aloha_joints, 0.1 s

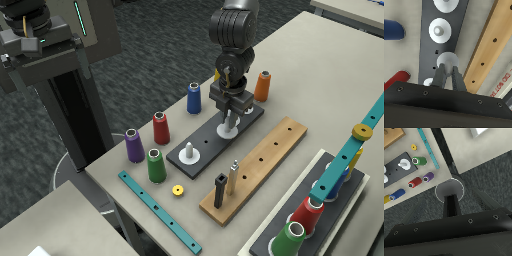R joints 130 12 -86 114 -84 40 -164, 382 -60 332, 0 0 -100, 0 -100 0, 110. L joints 111 40 -118 107 -72 10 78, 509 310 101, 1 1 -100, 97 22 1, 19. Torso joints 630. Base. Camera 924 -100 715, -55 38 -75, 57 82 0
[1.932, 0.702, -2.057, 1.873, -1.259, 0.181, 1.360, 0.18, 2.266, 0.205, -1.499, 1.986, -1.460, 0.706, -2.865, 1.00, 0.630, 0.000, 0.000, 0.000]

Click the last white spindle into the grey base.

[1.927, 0.629, -2.072, 1.963, -1.202, 0.157, 1.517, 0.08, 2.264, 0.204, -1.499, 1.987, -1.459, 0.704, -2.863, 1.00, 0.631, 0.000, 0.000, 0.000]
